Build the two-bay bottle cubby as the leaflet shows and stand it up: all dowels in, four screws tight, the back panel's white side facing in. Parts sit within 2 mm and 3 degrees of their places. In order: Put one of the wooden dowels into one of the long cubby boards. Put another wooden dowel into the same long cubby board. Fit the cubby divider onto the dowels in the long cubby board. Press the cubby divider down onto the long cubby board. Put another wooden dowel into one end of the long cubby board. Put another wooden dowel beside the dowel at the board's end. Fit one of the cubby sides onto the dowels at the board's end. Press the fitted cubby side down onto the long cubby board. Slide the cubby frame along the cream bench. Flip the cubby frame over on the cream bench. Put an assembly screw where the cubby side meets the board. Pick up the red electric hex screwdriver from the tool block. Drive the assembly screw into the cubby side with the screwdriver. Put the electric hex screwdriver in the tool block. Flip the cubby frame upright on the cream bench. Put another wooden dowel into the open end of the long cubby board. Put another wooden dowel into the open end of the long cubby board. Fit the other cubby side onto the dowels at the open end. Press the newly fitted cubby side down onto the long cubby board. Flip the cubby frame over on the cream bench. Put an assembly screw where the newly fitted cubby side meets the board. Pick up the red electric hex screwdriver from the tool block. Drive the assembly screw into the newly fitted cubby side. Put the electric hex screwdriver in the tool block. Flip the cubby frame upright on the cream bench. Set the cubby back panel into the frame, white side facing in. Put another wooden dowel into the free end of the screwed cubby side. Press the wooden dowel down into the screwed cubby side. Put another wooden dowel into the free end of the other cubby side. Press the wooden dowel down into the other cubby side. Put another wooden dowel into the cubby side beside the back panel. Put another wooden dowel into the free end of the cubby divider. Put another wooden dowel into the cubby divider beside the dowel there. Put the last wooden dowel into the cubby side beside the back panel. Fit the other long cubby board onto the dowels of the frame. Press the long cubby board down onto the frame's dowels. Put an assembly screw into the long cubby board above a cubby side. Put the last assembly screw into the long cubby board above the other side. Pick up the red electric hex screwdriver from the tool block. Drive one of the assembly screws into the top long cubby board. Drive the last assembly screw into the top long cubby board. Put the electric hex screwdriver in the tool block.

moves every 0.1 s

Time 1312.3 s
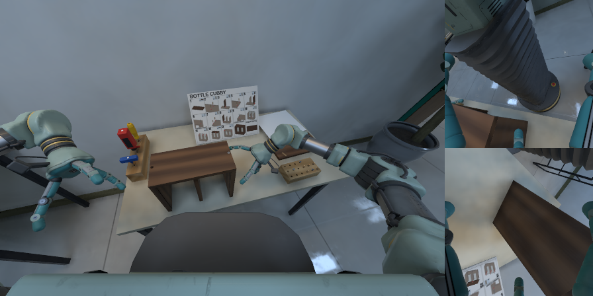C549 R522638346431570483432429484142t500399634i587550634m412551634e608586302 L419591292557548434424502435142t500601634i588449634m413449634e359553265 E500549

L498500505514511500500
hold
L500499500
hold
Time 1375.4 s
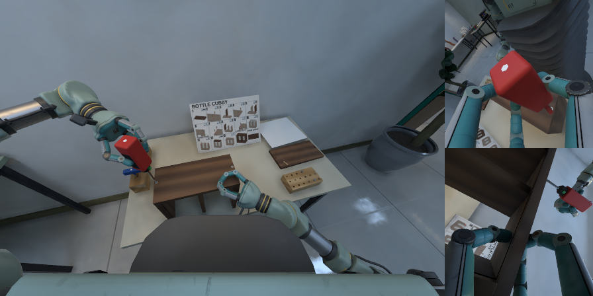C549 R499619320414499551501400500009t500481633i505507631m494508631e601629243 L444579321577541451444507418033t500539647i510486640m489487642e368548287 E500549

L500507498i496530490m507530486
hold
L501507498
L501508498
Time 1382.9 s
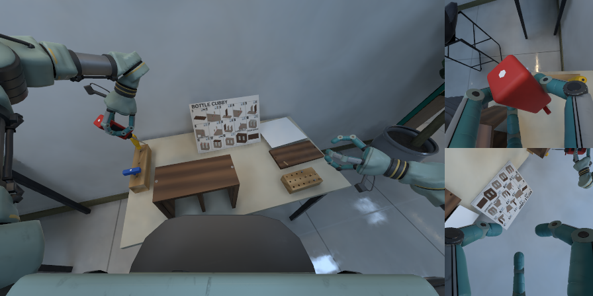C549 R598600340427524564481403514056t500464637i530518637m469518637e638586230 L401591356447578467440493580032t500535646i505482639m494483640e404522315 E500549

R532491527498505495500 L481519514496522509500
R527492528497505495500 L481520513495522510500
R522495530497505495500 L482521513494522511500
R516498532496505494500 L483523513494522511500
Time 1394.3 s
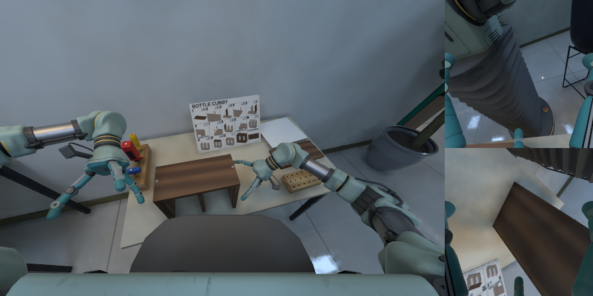C549 R524651335431570485431429486142t500399634i587550635m413550634e609603289 L433587287531528409408486465142t500601634i588450635m413450634e370552290 E500549

hold
hold
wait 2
L501499498
R502499500 L502499498
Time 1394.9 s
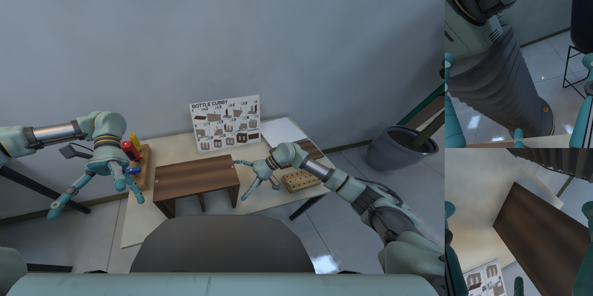C549 R524651335431570485431429485142t500399634i587550635m413550634e609603289 L433587287531527409408486465142t500601634i588450635m413450634e370552290 E500549

hold
hold
hold
hold
L503497496496493503500
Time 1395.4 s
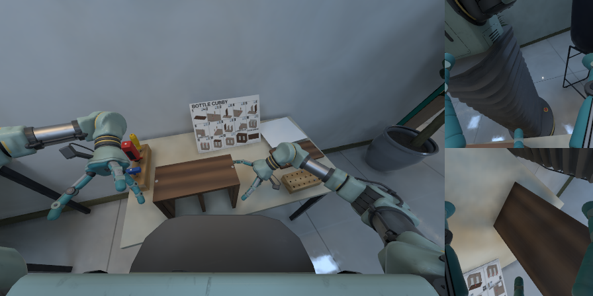C549 R525652335431570485431429485142t500399634i587550635m413550634e609603289 L434587287531527409408486465142t500601634i588450635m413450634e370552290 E500549

L504495493491487505500
L505493492486480507500
L505493492483476508500
L504493494483476508500
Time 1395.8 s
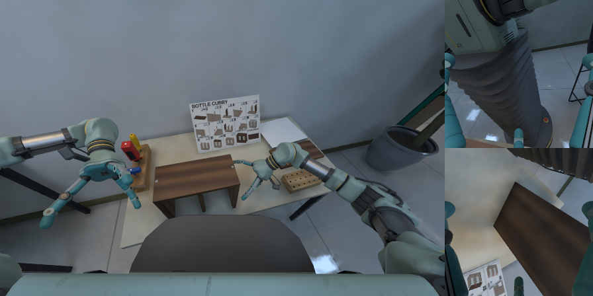C549 R525652335431570485431429485142t500399634i587550635m413550634e609603289 L436586285547518414418473450142t500601634i588450635m413450634e367554284 E500549

L503494497482478507500
L502495500482478507500
R500499499 L501497502480478507500
L499498504479478506500
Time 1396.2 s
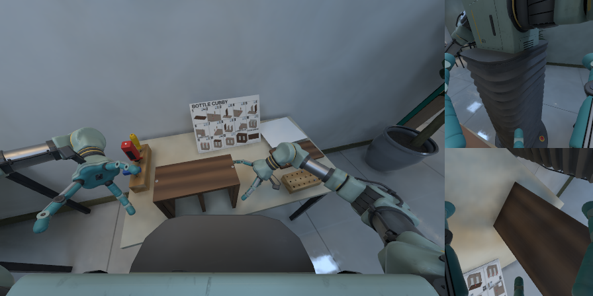C549 R525652335431570485431429486142t500399634i587550635m413550634e609603289 L437584285566506425435455439142t500601634i588450635m413450634e362555275 E500549

L498500505479479506500
L496501507479480505500
L495503508480481505500
L494505511478481504500
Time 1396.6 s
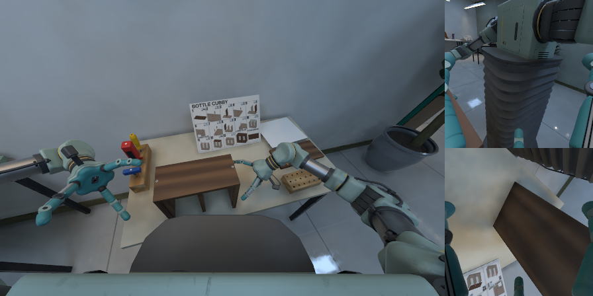C549 R525652335431570485431429485142t500399634i587550635m413550634e609603289 L436584288580495441451438439142t500601634i588450635m413450634e360557267 E500549

L493507513477481503500
L491510514477481503500
L490511514478482502500
L489514515478483502500
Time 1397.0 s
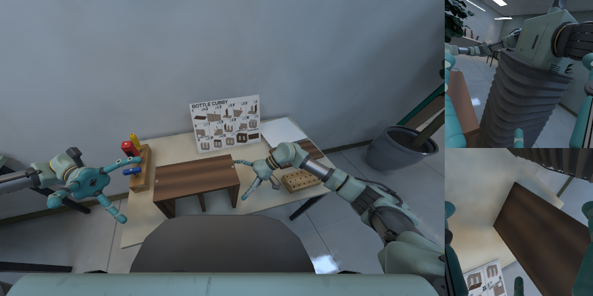C549 R525652335431570485431429486142t500399634i587550635m413550634e609603289 L433587294591485461465422448142t500601634i588450635m413450634e358558262 E500549

L489516516478483501500
L488521518478483500500
L488524519477483499500
L488530520477484499500
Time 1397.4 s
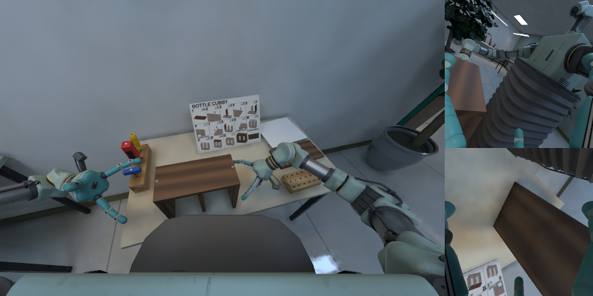C549 R525652335431570485431429485142t500399634i587550635m413550634e609603289 L429594300596478482473411463142t500601634i588450635m413450634e358560260 E500549

L489534520477484498500e505513513
L491538519479485498500
L493540518481486497500
L497541516484488498500
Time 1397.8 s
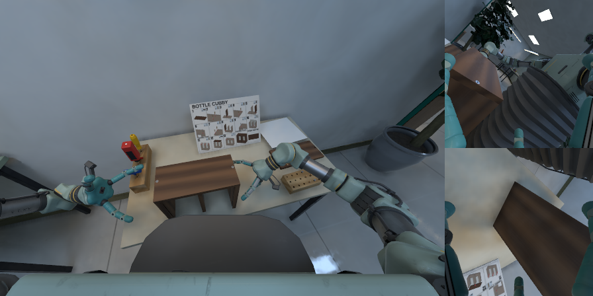C549 R525652335431571485431429485142t500399634i587550635m413550634e609603289 L426607307596474503475405480142t500601634i588450635m413450634e359564264 E500549

L501542515487490497500
L505542513489492498500
L509543512491493498500
L515548511492494499500
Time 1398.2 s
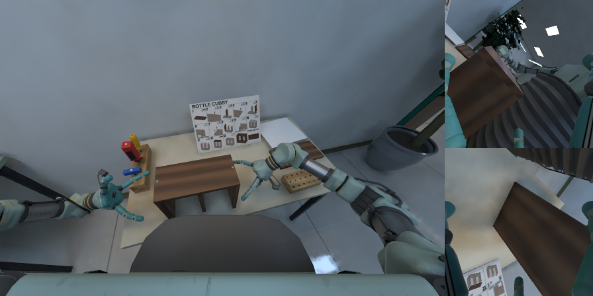C549 R525652335431571485431429486142t500399634i587550635m413550634e609603289 L427620312595472515474404490142t500601634i588450635m413450634e363573270 E500549

L520551510494495499500
L522549509495497499500
L521541507497498499500
L515527504
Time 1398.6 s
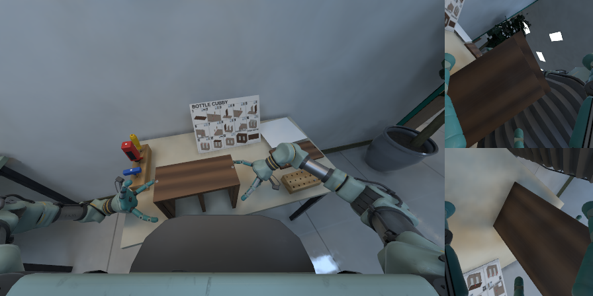C549 R524652335431571485431429486142t500399634i587550635m413550634e609603289 L433635315594472519472404494142t500601634i588450635m413450634e371586276 E500549

hold
hold
hold
L501499499
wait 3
L501498500
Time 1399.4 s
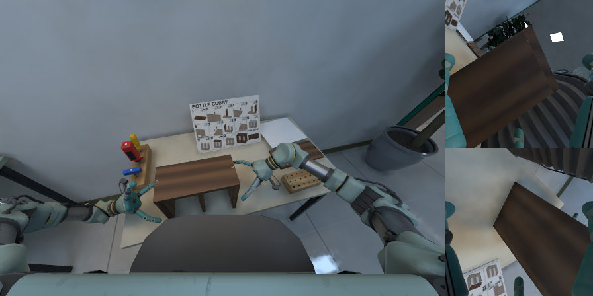C549 R525652335431570485431429486142t500399634i587550635m413550634e609603289 L435638316594472520473404494142t500601634i588450635m413450634e373589278 E500549

hold
L501498500
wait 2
R495504498 L506504501
R489510497 L512509503500499501500
R484515496 L517513504e512512512
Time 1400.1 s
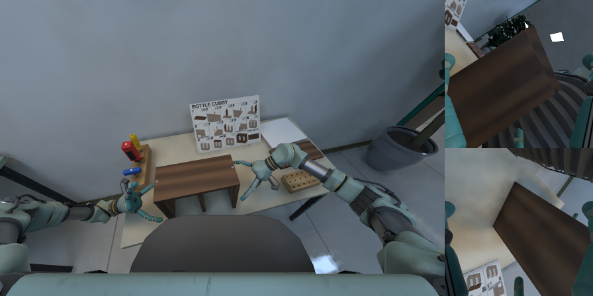C549 R523653335431570485431429485142t500399634i587550635m413550634e608604289 L436639317594472520473404494142t500601634i588450635m413450634e374590279 E500549

R483515496t500503503i497498502m503498502 L517513504t500497502i498501501m503502502
R488510497t500508505i490494506m511494507 L513510503500500500500i497502502
R494503498t500503502i498499501m502498502 L506507501t500495504i497502502m504503504
R498497499t500504503i497498503m503498503 L502504499t500496503i495503504m503502503
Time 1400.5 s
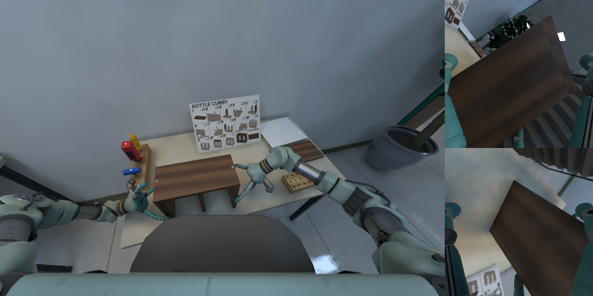C549 R519657334431570485431429486142t500405638i581547638m419547639e605606289 L440642318594472520473404494142t500597636i585451636m416451636e377593281 E500549

R500495499t500507504i491495505m508495504 L499503498t500496503m503502503
R501494499t500501501i499500501m501499501 L499502498t500496503i496502504m505503504
R501495499t500503502i498499502m502499502 L499502499t500496503i496502503
R500495499t500502502i504503498m496503498 L500502499t500496503i495502504m504502504
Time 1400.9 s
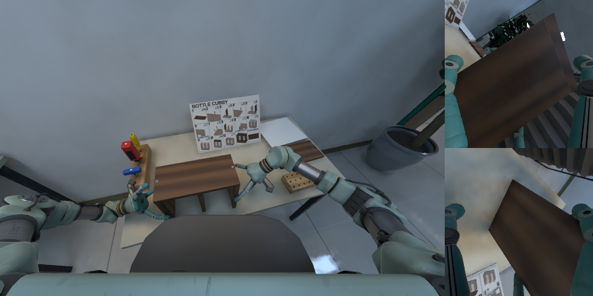C549 R519656334431571485431429486142t500407640i580546640m420545640e605606290 L440644318594472520473404494142t500592640i581453640m420454640e378594281 E500549

Rt500507505 L501502499t500492505i494503504m500499500
R499496499t500503501i495497503m506498503 L501502499t500496502i495503503m500499499
R499496498t500513504i478488509m522488509 L502502499t500493504i499501500
R498496498t500525506i461477511m539478511 L502502499t500496501i494503503m508504504
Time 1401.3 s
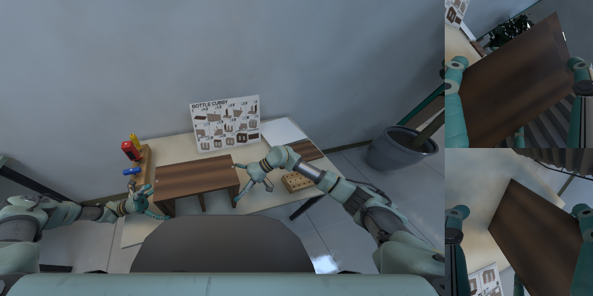C549 R518655334431570485431429486142t500415644i578544641m422544641e605606290 L440645318594472520473404494142t500586644i577456643m419454640e379595281 E500549

R498497498t500530507i455475509m545475509 Lt500489503i480510507m522512509
R499498498t500528504i449474506m551475506 L502501499t500477505i462521509m539522511
R500500498 L502501500t500473505i454524508m546525509
R500501498t500509500i449480504m551481504 L502501500t500471503i445527505m554528506
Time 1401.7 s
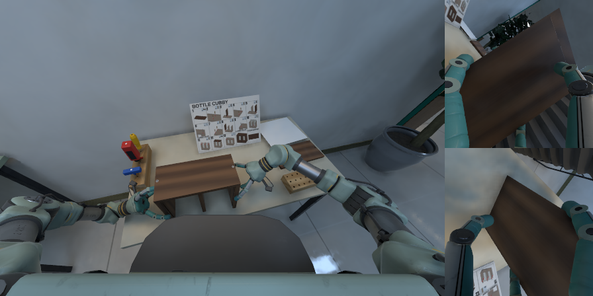C549 R517653334430570485432429485127t500449650i575532644m425531644e605605290 L440646318594473520473404494138t500564650i575465645m424463644e380596282 E500549

Rt500508500i443479502m556480502 Lt500477500i440526501m559528502
R500501498t500507500i442479502m557480502 L502498500t500484499i438524500m561525501
R500501498m558481502 L501496500
R500499498 L500494500m561522501
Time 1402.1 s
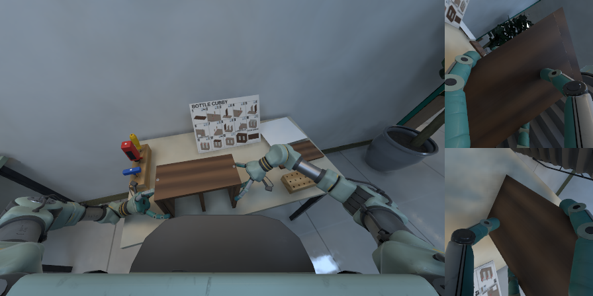C549 R517652334430570485432428485119t500457650i575528644m425527644e605605290 L440646318594471520472404494122t500546651i574474646m424471644e380597282 E500549

R500498498i441482501m558483501 L500492499i438519499
hold
L500494499t500496500
hold
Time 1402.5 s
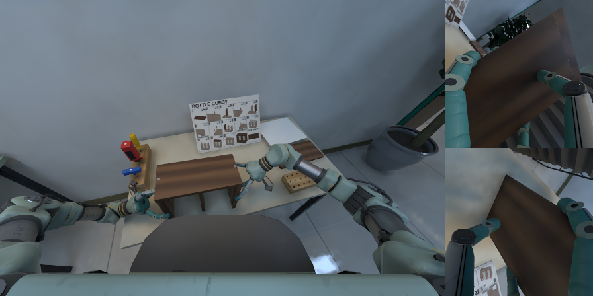C549 R517652334430570485432428485117t500458650i575524644m425524645e605605290 L440645318594472520472404494119t500542650i574474646m424472645e379596281 E500549

Ri441485501
R500500498
Lm562520501
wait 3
R501499498501500499500 L499496499
R500495498502500499500 L499492499501500501500
R501490498504500500500 L499486499503500502500
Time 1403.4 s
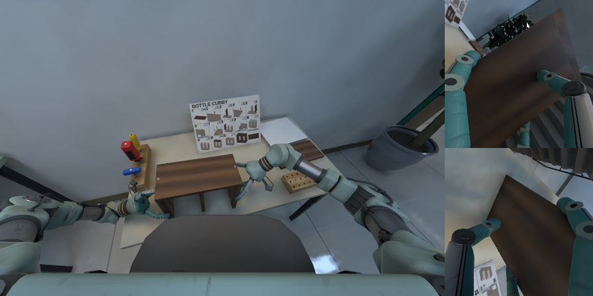C549 R517651333430570485432428485117t500458650i575524644m425523644e606605290 L441644317594472520473404494118t500541650i574474646m424472645e379595281 E500549

R501481499507500501500 L500479499507500502500
R501473500511501502500 L500471498511500503500
R501467501516500504500 L501466497516500503500
R501465500520500505500 L501464497520500504500
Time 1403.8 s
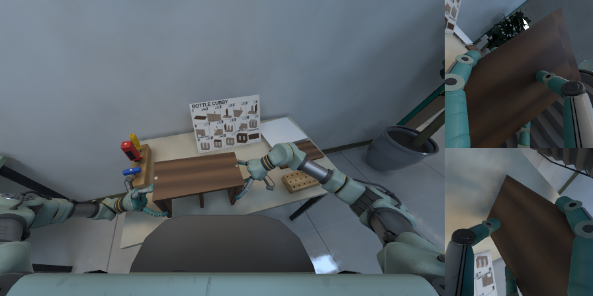C549 R517645334428569494434429477116t500458650i575522644m425521645e609604288 L441637317595473516475405483117t500540650i574475646m424473645e375589280 E500549

R501467501523500506500 L501467497523500504500
R501471501524500507500 L500472497524500504500
R501480501523500507500 L500481497525500504500
R501488501523499507500 L500489497525500504500
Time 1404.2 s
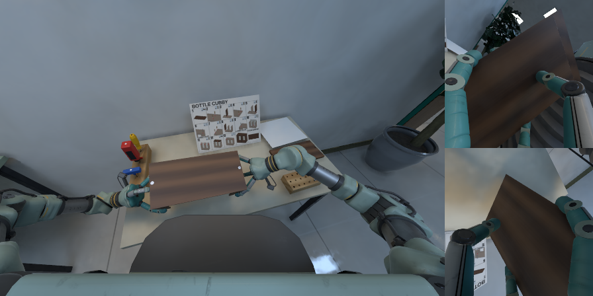C549 R516637335424564510438433459116t500458650i575521644m426521645e613604282 L441630316596474510480411459116t500540650i574476646m424473645e371584278 E500549

R502493501523499507500 L500494497525501503500
R502496501523499508500 L500498497524501503500
R502497501523498508500 L500500497524502503500
R501497501523498508500 L500500498525502503500
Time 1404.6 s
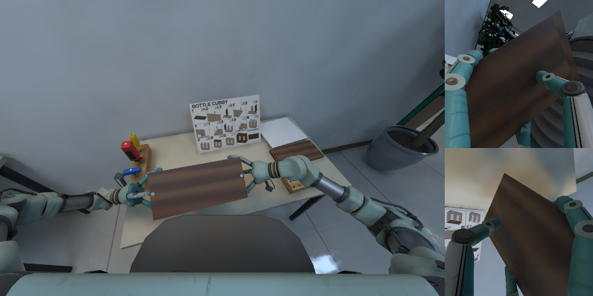C549 R516636336418553524445440442116t500458650i575521644m426521645e615607275 L441630315597475502482424438116t500540650i573477646m424474644e372584279 E500549

R501497501523497508500 L500500498525502503500
R501496501523497508500 L499499498525502503500i439516499
R501497501523496508500 L499499497524502503500
R501496501522496508500 L499499498524503503500
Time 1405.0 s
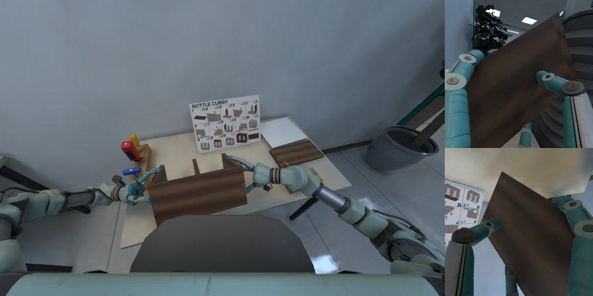C549 R515635337413538533452453426115t500458650i576520644m426520645e616611268 L441631315597479493482442420115t500540650i573479646m423475644e372585279 E500549

R501496502522496508500 L499499498525503504500
R501496502522496508500 L499499499525504504500i439514498
R501496502522495507500m558489500 L499499499525504504500m563517501
R501496502522495507500 L498499499524504504500
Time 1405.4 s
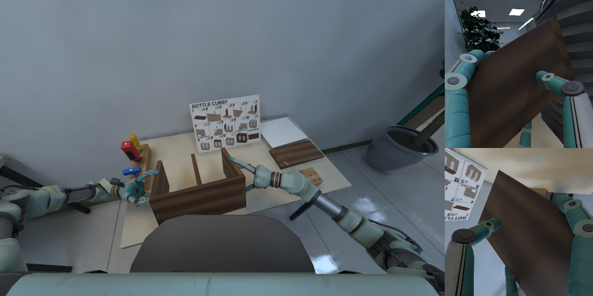C549 R515634338409522536459469414115t500458650i576520644m426520645e613616262 L440631315598485485480464409115t500540650i572480646m423475644e373585280 E500549

R501496502522494507500 L498499499524504505500
R501496501519495505500 L498499499521503504500
hold
hold
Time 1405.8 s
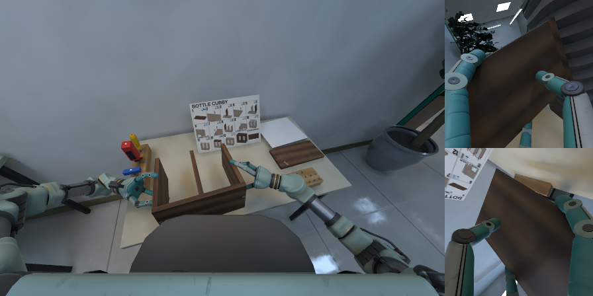C549 R514633338407510535464485408115t500458650i576519644m426520645e607623257 L440632314598492480478483404114t500540650i572481647m422476644e373584281 E500549

hold
R503497499499499500500
hold
hold
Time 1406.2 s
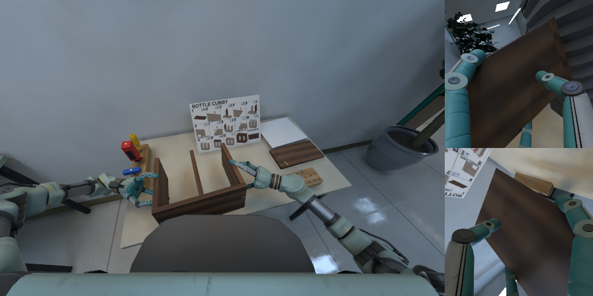C549 R514633338407509535464486408115t500458650i576519644m426521645e606623257 L440632315598492479478484404114t500540650i572481647m422476644e373583281 E500549

hold
R501498499500500500500 L501498499
hold
Li440512498
R501498498
hold
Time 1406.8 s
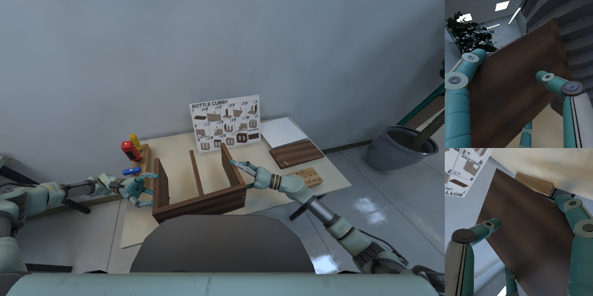C549 R514633338407508536463488408115t500458650i576519644m427520645e606624257 L440633315598492480479484404114t500540650i571483647m422476644e373584281 E500549

hold
hold
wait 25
R502496499506497502500 L499496497509502502500
R503494500514494503500 L498495496518504503500
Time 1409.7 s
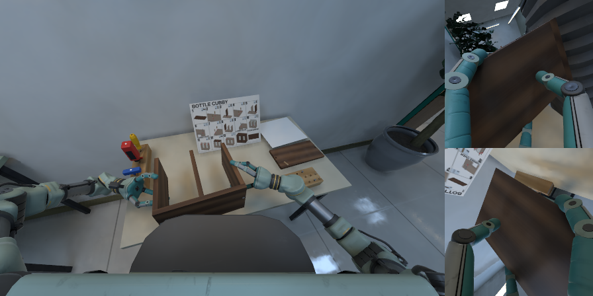C549 R514633338406506535465490407115t500458650i576519644m427520645e605624257 L440632314598494479478487403114t500540650i571483647m422476644e372583281 E500549

R502494500520493505500 L497495497524505505500
R502493500522493505500 L497497498526505506500
R502494500522494504500 L497498499525505506500
R502494500522494504500 L498498499525505506500
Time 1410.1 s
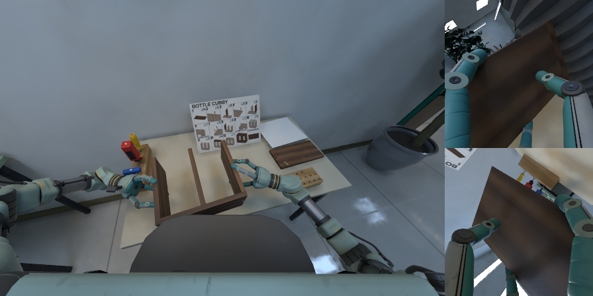C549 R514631338404493528471512405115t500458650i576519644m427521645e599628256 L440633314596505473473511404114t500540650i571483647m422477644e371580280 E500549

R502494500522494503500 L498498500525504506500
R503494500523494503500 L498497500525504507500
R502494499523494502500 L498497500525504507500
R502494499523494502500m557488500 L497497500525504507500
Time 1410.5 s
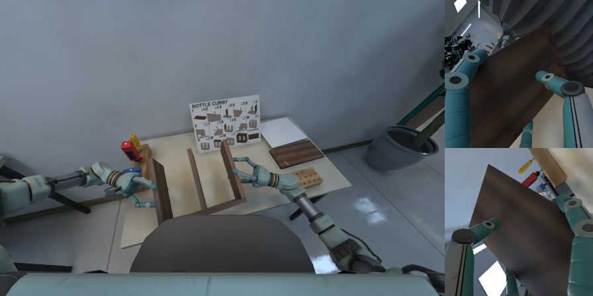C549 R513630338403482519476535410115t500458650i576519644m427521645e594630260 L439633314594519472467533411114t500540650i571483647m421478644e369577279 E500549

R502494498523495502500 L498497500524503507500
R502493498523495501500 L498497500524503507500
R503494497523496501500 L498497500524503507500
R503493498523496501500 L498497500525503507500
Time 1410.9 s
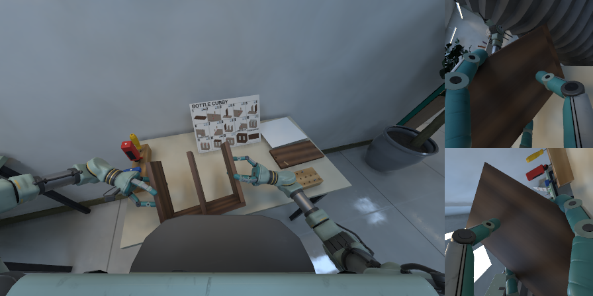C549 R513628337403476509478557421115t500458650i576519644m427521645e591630264 L439634314591532476461551423113t500540650i571484647m421478644e366573276 E500549

R502494497523496501500 L498497500525502508500
R502494497523497501500 L498497500524502508500
R502494497523497501500 L498496500524502508500
R503494496523498501500 L498496500524502507500
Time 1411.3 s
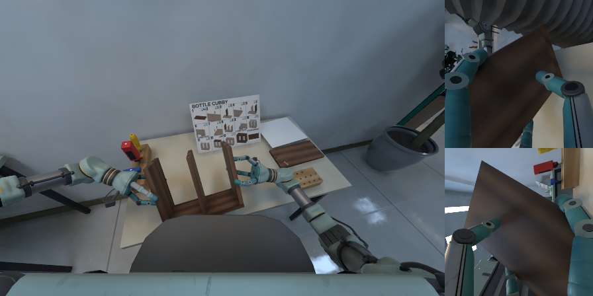C549 R513627336404472499479575437115t500458650i576519644m427521645e589629269 L439634315588545483455565439113t500540650i571484647m421478644e363569271 E500549

R503494496524498501500 L498496499525501507500
R503495495524498501500 L498496499525501507500
R503495496524499502500 L498496499525501507500
R503497496523499502500 L499498499524501507500
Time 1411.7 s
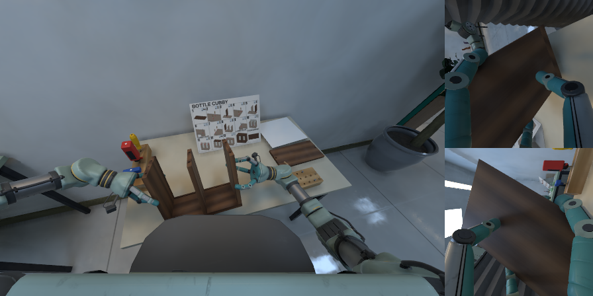C549 R513626335405471490478588459115t500458650i576519644m427521645e588627273 L438634316584554495450575458113t500540650i571484647m421478644e361566266 E500549

R503506495523500502500 L498507499524501507500
R503517495523500502500 L499518499524500507500
R503527495521500503500 L498527499523500506500
R503531496519500503500 L499531499520500506500i440509498
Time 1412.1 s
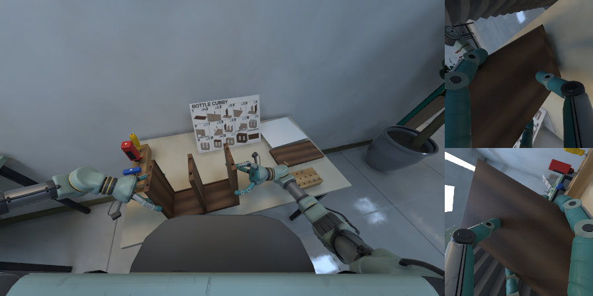C549 R513632333406471483474595481115t500458650i576519644m427521645e586626277 L438640316581558509445580477113t500540650i572485647m422479644e359566262 E500549

R503531496515500502500 L499531499516500504500
R503527497511500501500 L499528499512500504500m564513501
R503521498 L499522498508500502500
R503515498503500500500 L499516498
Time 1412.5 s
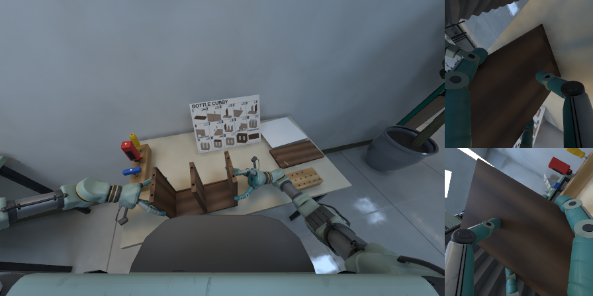C549 R514641332406471480472596492115t500458650i576520644m427521645e582625282 L438649316579559516443581486113t500540650i572484646m423479644e360570261 E500549

R503508499
R501504498501500499500
L497506497
hold
hold
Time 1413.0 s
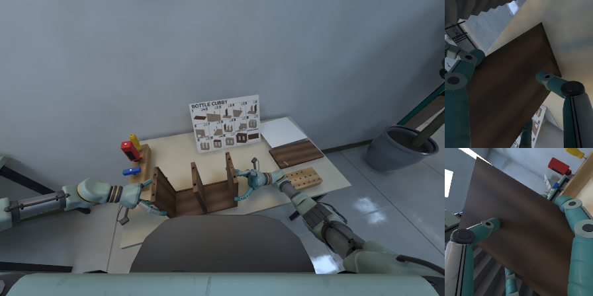C549 R514643333407470480471595492116t500457650i576519644m426520645e580625284 L438650317580558516443581487114t500540650i573480646m423477644e360571262 E500549

hold
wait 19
R499503498 L497504497
R499506498 L497503497
R499508498 L497502497
